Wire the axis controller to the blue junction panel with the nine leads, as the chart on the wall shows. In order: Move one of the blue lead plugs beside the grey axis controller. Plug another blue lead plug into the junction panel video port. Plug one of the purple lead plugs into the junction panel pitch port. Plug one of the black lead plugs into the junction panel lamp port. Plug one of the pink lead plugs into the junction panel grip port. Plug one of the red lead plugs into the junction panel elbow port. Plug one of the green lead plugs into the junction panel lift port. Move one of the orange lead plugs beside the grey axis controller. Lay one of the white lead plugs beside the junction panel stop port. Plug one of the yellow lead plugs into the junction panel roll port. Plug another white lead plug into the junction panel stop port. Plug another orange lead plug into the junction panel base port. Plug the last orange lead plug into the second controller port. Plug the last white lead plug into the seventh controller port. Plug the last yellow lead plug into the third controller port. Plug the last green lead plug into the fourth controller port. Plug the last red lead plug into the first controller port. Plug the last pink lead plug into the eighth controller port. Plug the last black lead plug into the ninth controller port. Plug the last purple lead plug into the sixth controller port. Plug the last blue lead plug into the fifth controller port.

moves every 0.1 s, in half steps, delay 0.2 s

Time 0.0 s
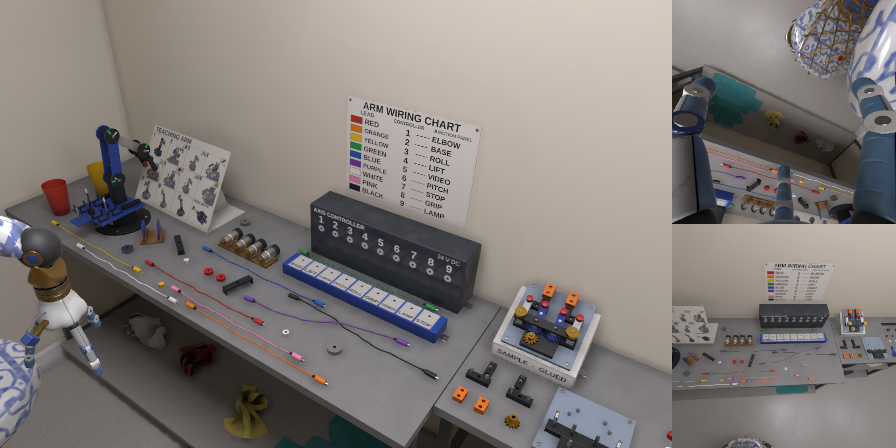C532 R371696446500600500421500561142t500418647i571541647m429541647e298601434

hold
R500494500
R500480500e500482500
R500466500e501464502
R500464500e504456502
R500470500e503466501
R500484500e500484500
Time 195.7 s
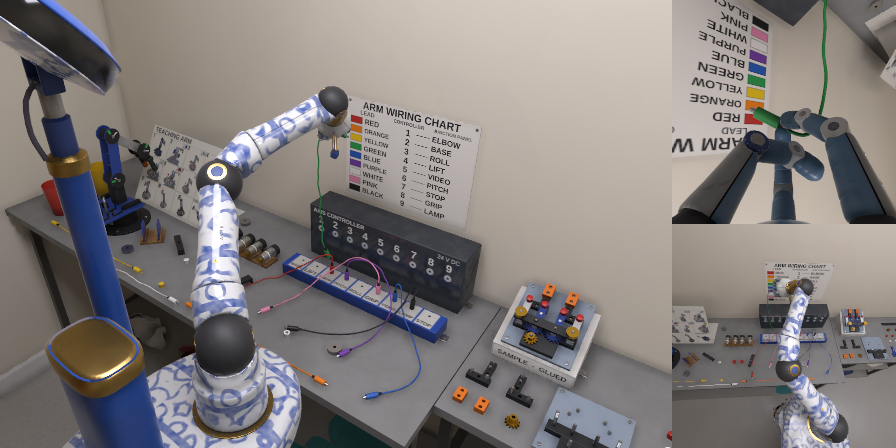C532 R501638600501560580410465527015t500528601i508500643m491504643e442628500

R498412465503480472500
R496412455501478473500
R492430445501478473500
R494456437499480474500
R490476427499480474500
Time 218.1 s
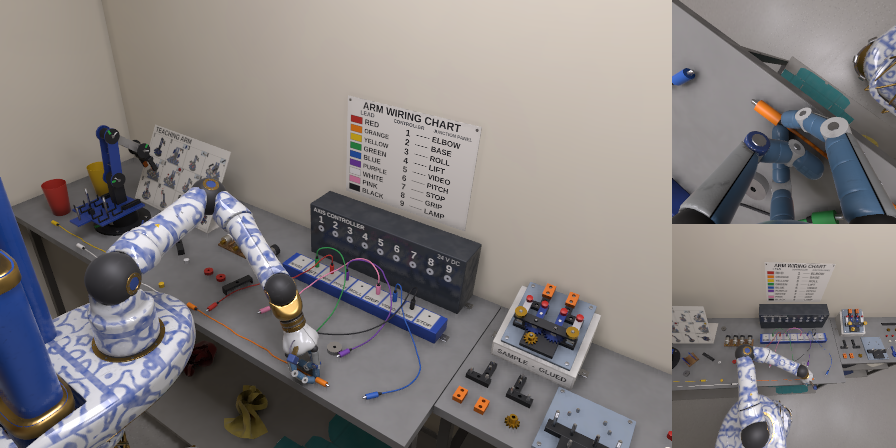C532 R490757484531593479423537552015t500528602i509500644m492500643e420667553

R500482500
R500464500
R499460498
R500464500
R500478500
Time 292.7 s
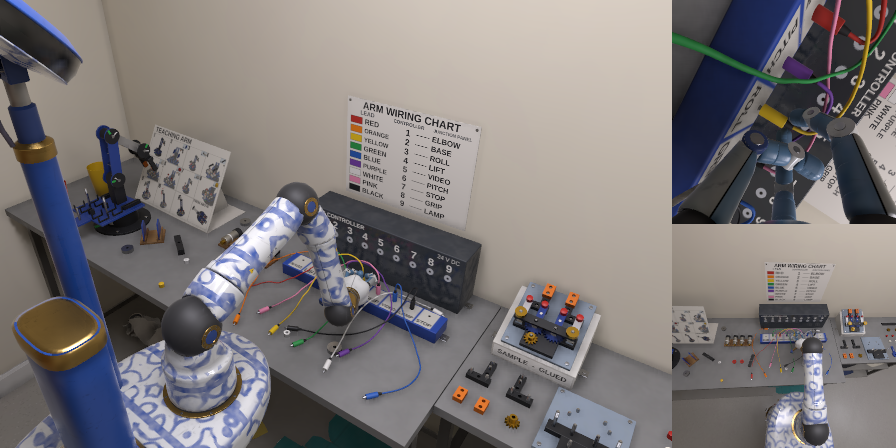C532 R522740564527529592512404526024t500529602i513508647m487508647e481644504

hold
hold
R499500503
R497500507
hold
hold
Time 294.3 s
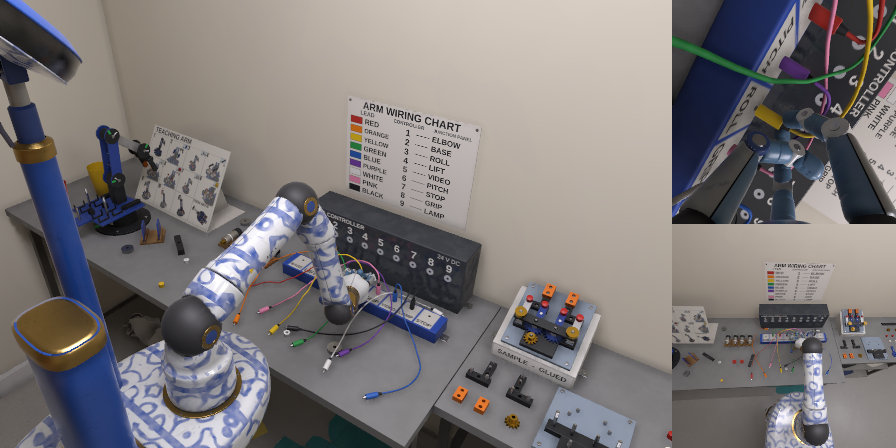C532 R522739564527528592512404526016t500528602i509502644m491503645e481644504

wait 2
R500510500
R501514502
R500518500
R499520498
R499522498e498518508
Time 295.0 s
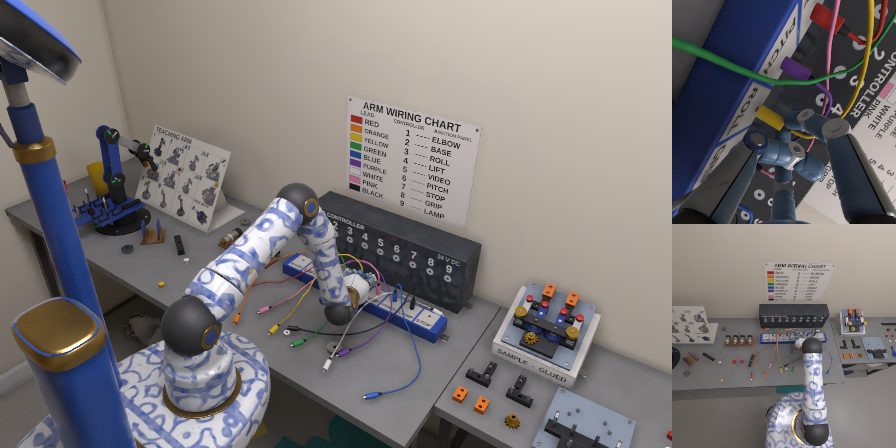C532 R522740565527528592511404525017t500528601i508505644m490505645e482645505

R500518500
R499516498
hold
R500506500
R500498500
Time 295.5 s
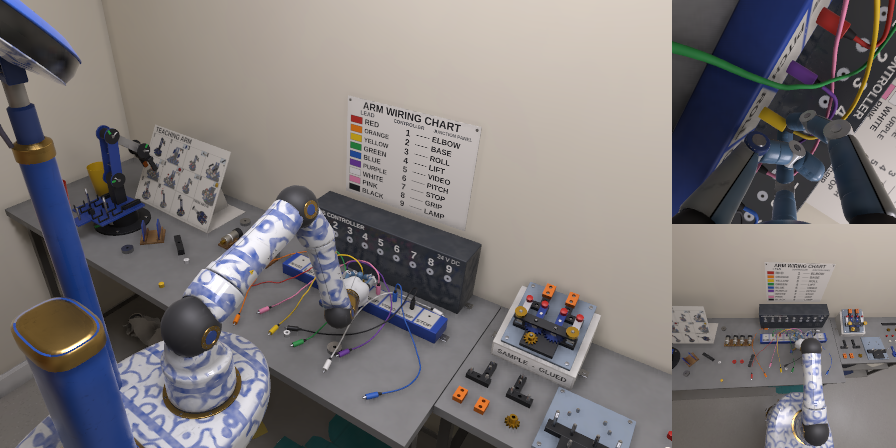C532 R522741564527527592511404525018t500528601i508506645m490507645e481647506

R501494502
R500494500
hold
hold
R501500497
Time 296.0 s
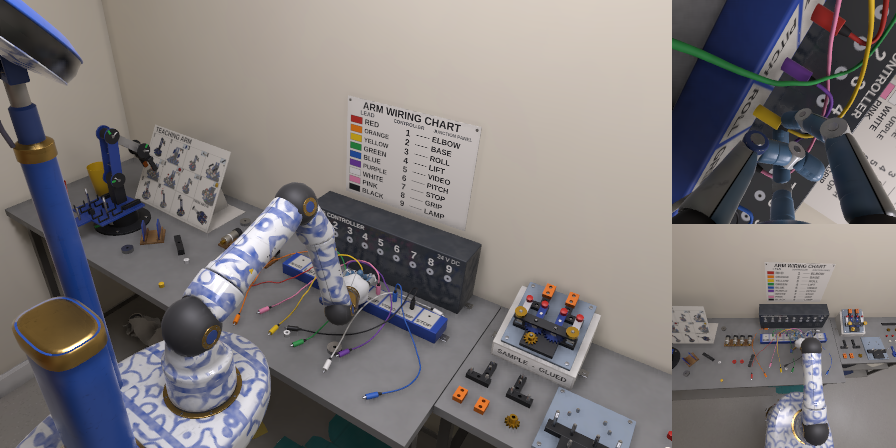C532 R522740565527528592512404526015t500528601i508500643m490501644e481645505

hold
Rt500500499i502502499m500502498
Ri510506500m491505499
Ri509506499m491505499
R500498500t500500501i510507500m490505499
Rt500500502i502503503m498503502
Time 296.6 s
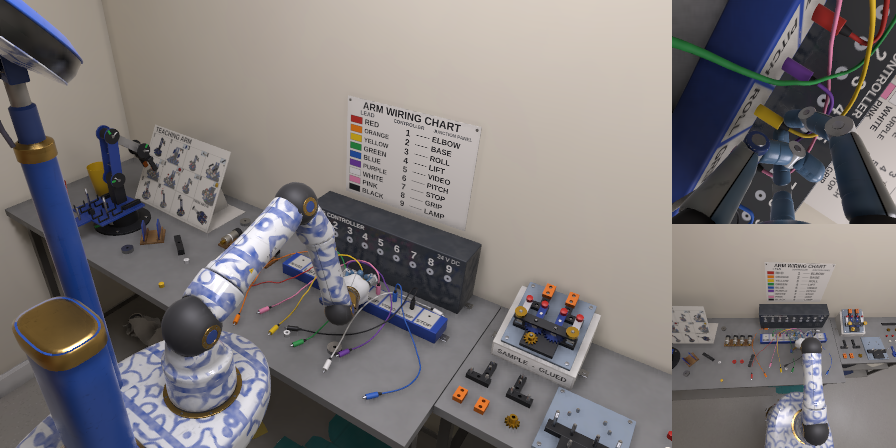C532 R522740564527529592512404526022t500528600i513503643m486504643e481645505

Ri498501503m503501503
Ri495500503m506500503
hold
hold
hold
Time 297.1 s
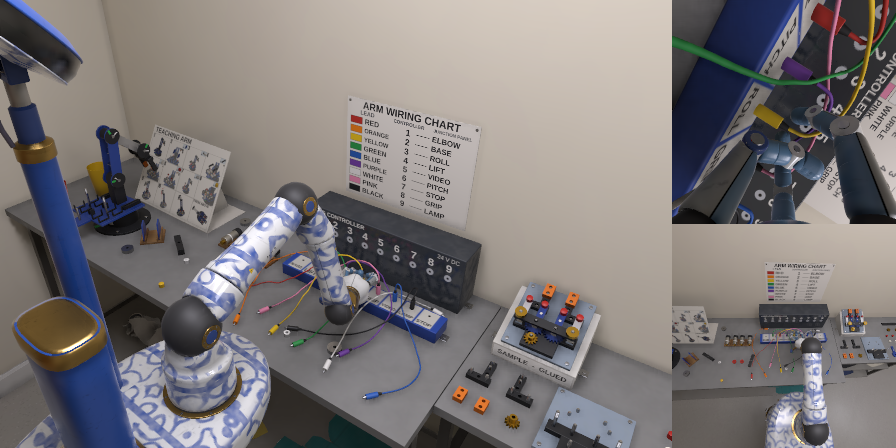C532 R522740565527529592512404526026t500528602i515508646m484508646e481644505

hold
R491482472500502500500
R484466443494502499500
R479462432472508495500
R478468435449516493500
R479476444445516494500
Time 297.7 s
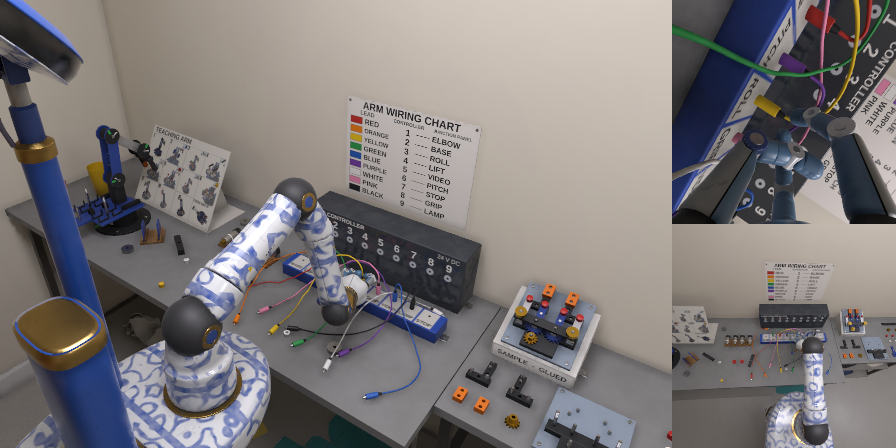C532 R520735556529533590512406531024t500528602i514508647m486507646e476634502

R482484455451514495500
R486490461455514497500
R485490464457512500500
R485492464460510501500
R487494466460510501500
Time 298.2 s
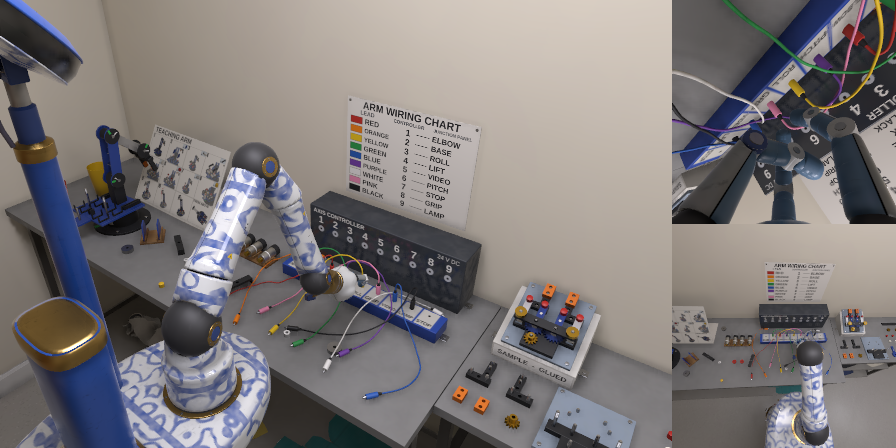C532 R515731542541566562514428568024t500528602i514508647m486507646e457614495

R485496464459510504500
R486496461458510506500
R485498457457510507500
R484500455456508510500
R483504449453508517500
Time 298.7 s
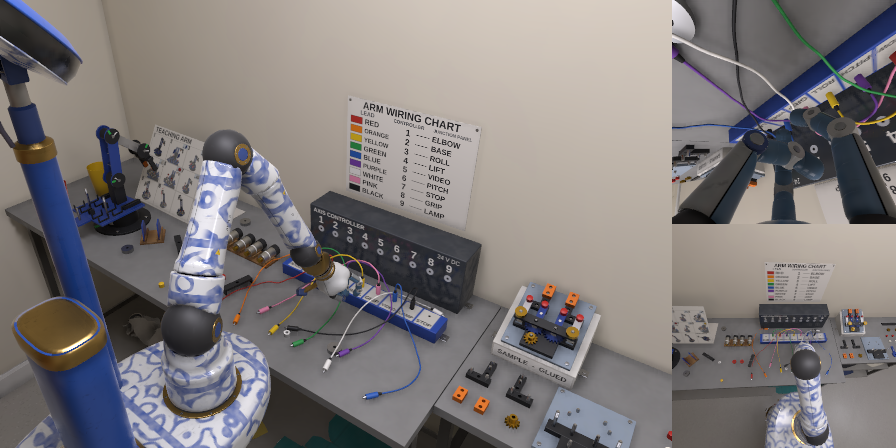C532 R511731531543585530522458588024t500528602i514508647m486507646e447608490

R481508440451508524500
R480516427448508537500
R476524417446510548500
R479540425453510556500
R481554440465508555500
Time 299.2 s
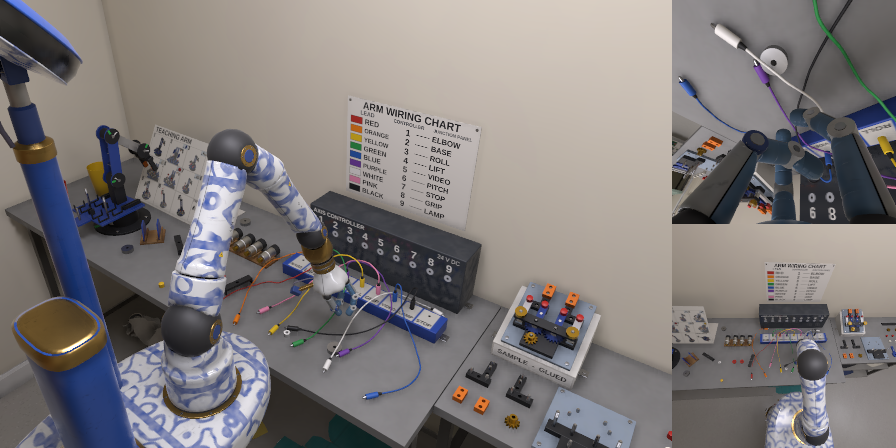C532 R505734512521597486532507594024t500528602i514508647m486507646e459609488

R488562465481506537500
R494560484492502517500
R498536494
R501512497
hold
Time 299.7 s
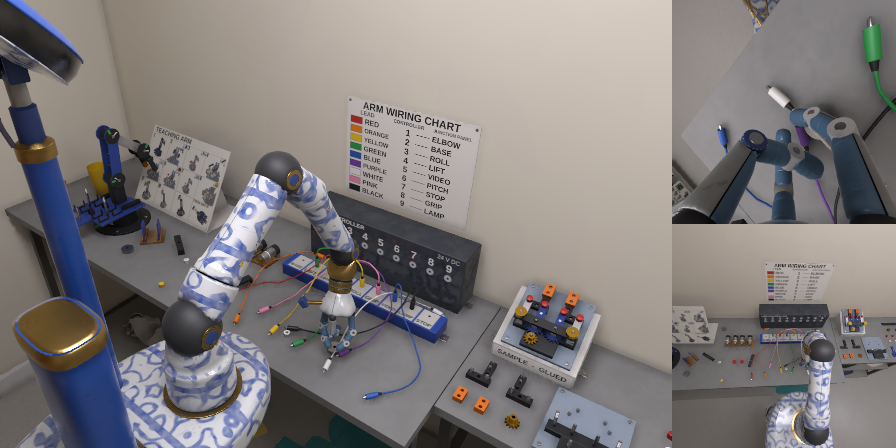C532 R501747501489593464529537588024t500528602i514508647m486507646e474622493

hold
R494514494500514500500
R487530487500524500500
R488536489500516500500
R494532494
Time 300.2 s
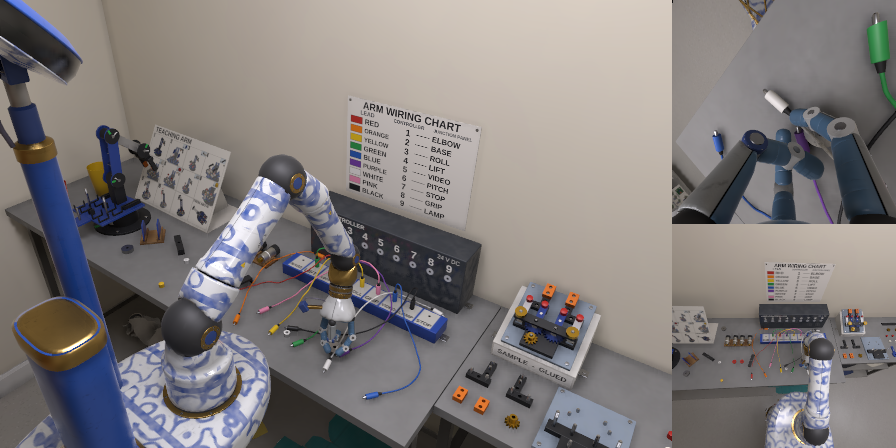C532 R500750500487593465532538587024t500528602i514508647m486507646e476624494

R498518497
R499512496i502504503m500504503
Ri504508505m499508505
R499510496500500500500i504511505m499511505
Rt500500499i504514505m497515505
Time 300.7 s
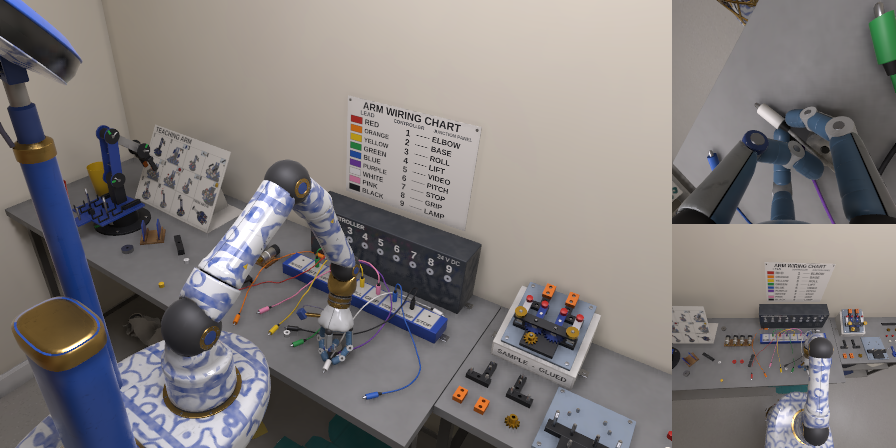C532 R499755499485593466539537584020t500528603i512504645m488504645e478626495

Rt500500498i499511504m501512504
Rt500500499i481494489m518494489
hold
Rt500500501i485495490m515495490
Ri486500493m514500493
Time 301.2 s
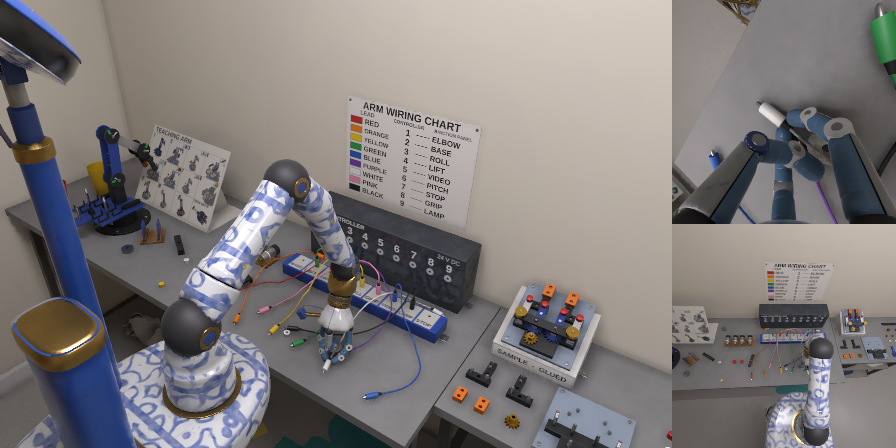C532 R499756499485593466539537584015t500528601i509503644m492503644e478627495

Rt500500501
hold
hold
hold
hold
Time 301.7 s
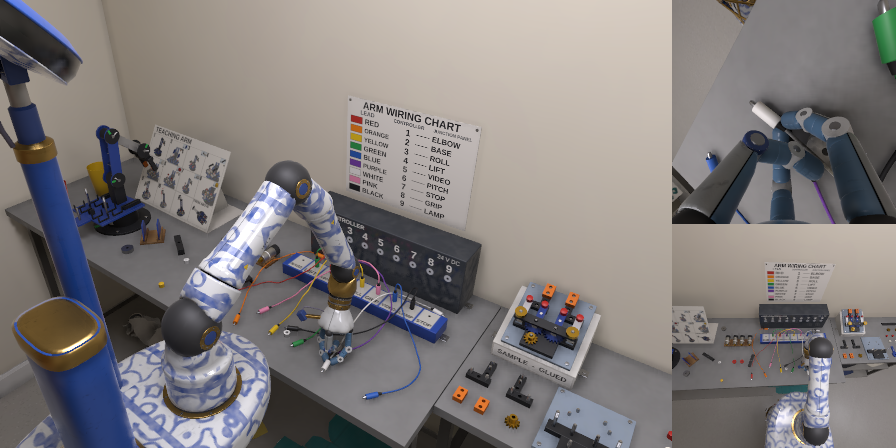C532 R499756498485593466539537584014t500528602i508501642m492500642e478627495

R499484498
R499466498
R499460498
R500464500
R500478500
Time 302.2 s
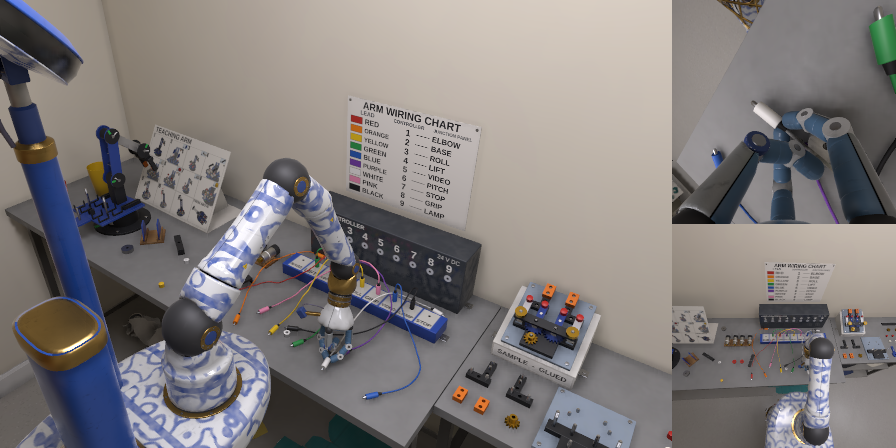C532 R499752498485593466539537584014t500529602i509502643m492502643e476623493

hold
hold
hold
R500524500
R500546500
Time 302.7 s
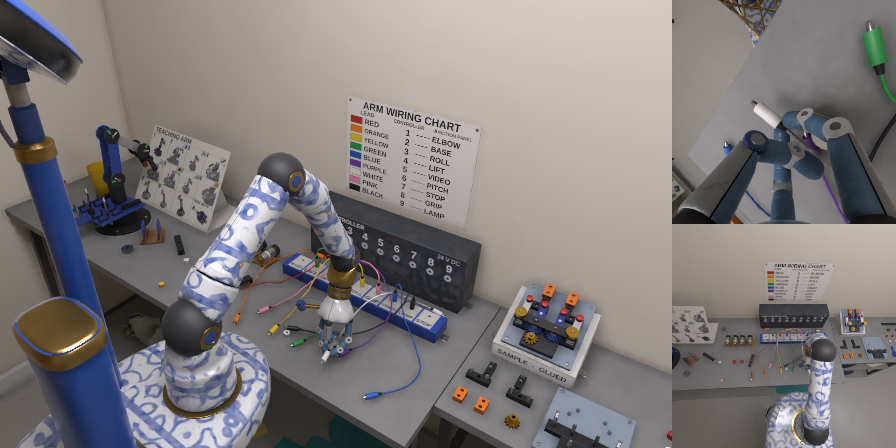C532 R499748498485593466539537584014t500528602i509502643m492502643e475621492

R501534502
hold
hold
hold
hold
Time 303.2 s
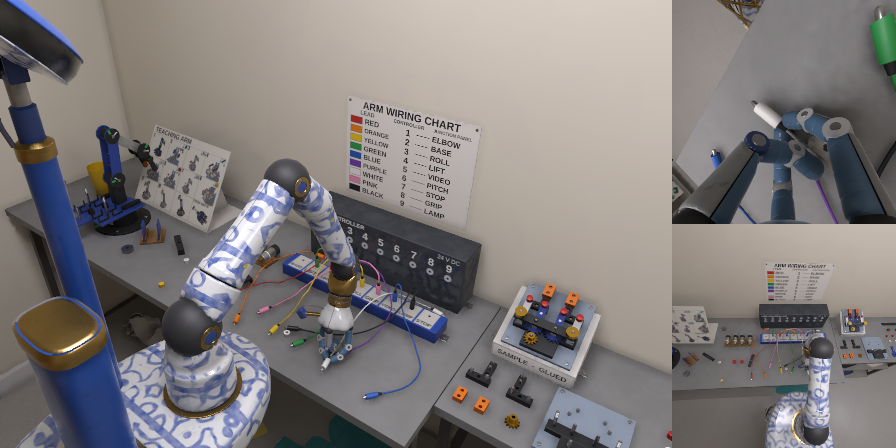C532 R499754498485593466539538584014t500529602i509502643m492502643e477625494

Ri495501497m505501497
Ri510506500m490506500
Ri509505499m491505499
Ri509504498m491504498
Rt500500499i504503502m496503502
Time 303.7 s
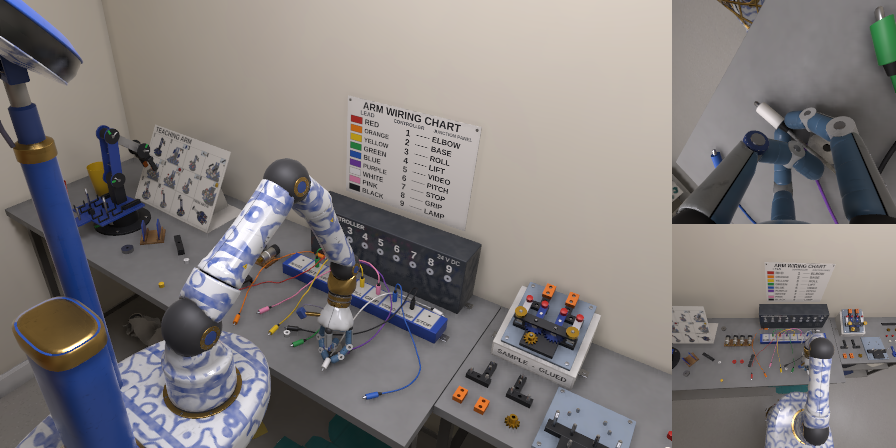C532 R499754498485593466539537584023t500528602i514506642m486506643e477625494

Ri498501504m501501504
Ri495499503m505500503
Ri496499502m504499502
Ri497500501
Rt500500501i499500501m501500501
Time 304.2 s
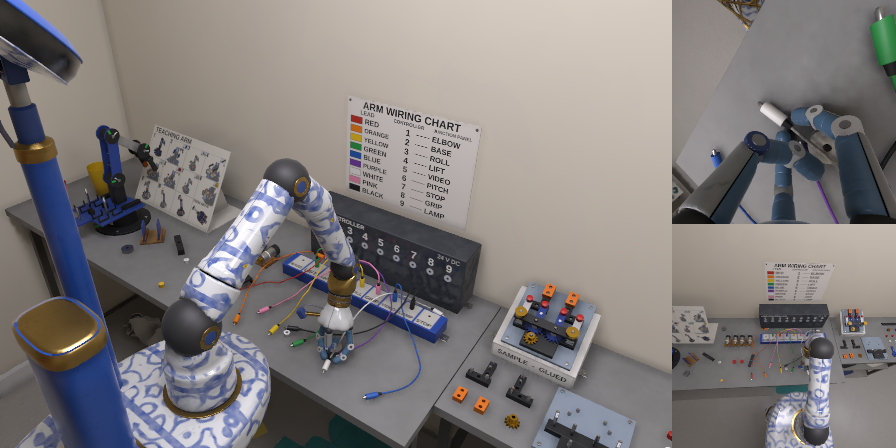C532 R499754498485593466539537584025t500528601i515507645m486508646e477625494

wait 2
R502486503
R507474507
R512474511
R513480513
R508490509
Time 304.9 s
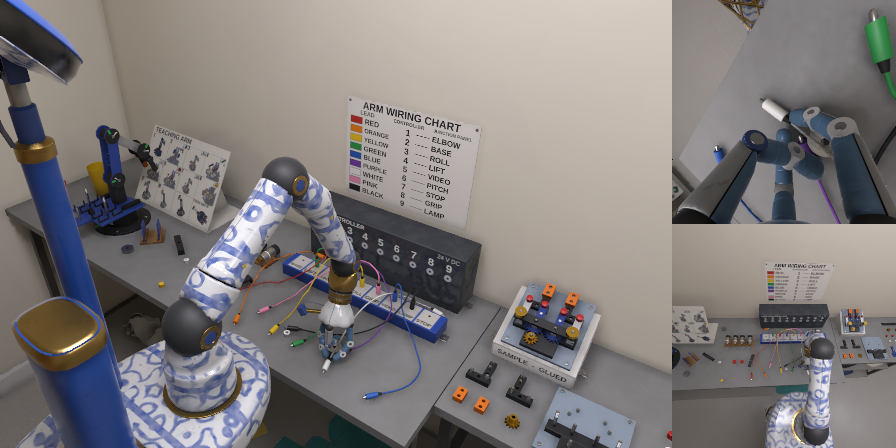C532 R500751499485593466539537584024t500529602i514508646m487508647e476623493

hold
hold
R489514491500498500500
R481528482500494500500
R486532486
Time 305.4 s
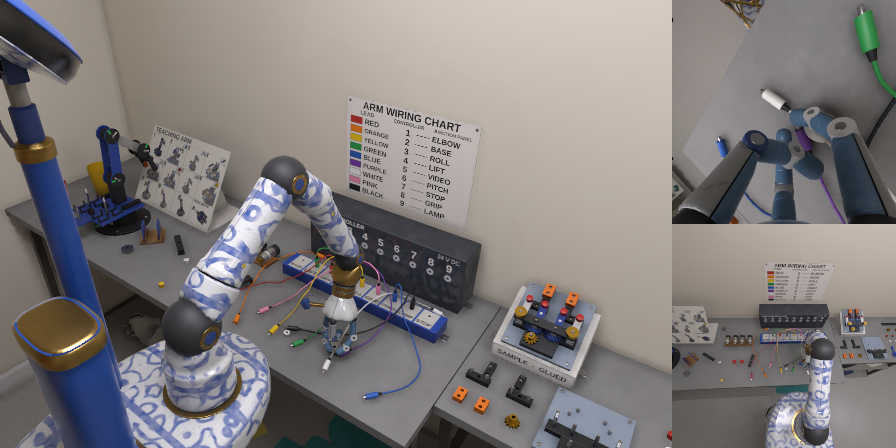C532 R501749501485593466538537584024t500529602i514508646m487508647e476624493

R494528492
R498516497
R498508497i500502501
Ri501505503m498504503
Ri502507504m497507504
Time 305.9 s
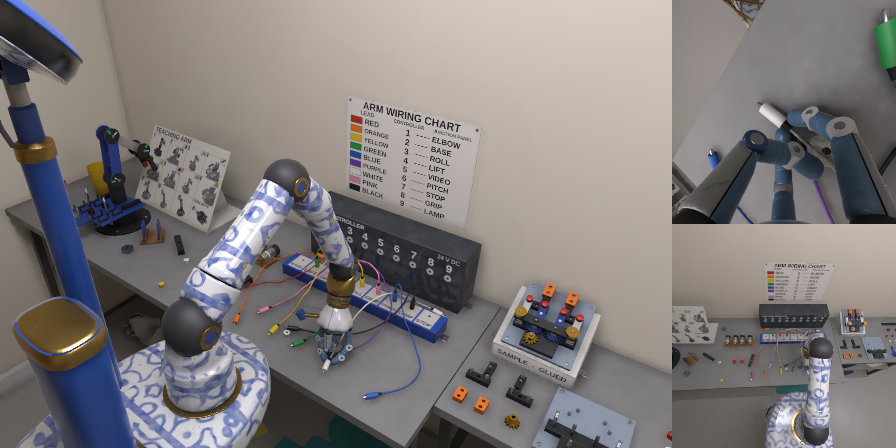C532 R499755498486593466536537585021t500528602i512505645m488505645e477626495

Ri503509505m496509504
Rt500500499i495503502m504504503
Ri481491488m519491488
hold
Ri485493489m515494490
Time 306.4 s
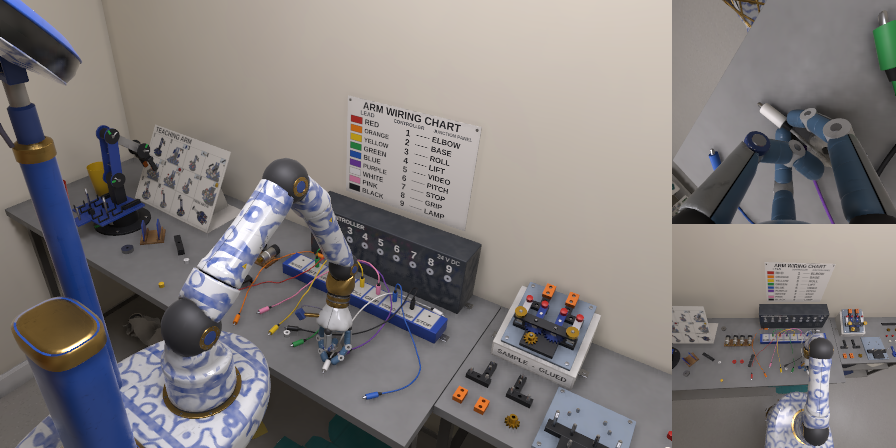C532 R499755498486593466536537586017t500528602i509505646m490504646e477626495

Ri484498491m515500492
Rt500500501i484500492
Rm516501492
hold
hold
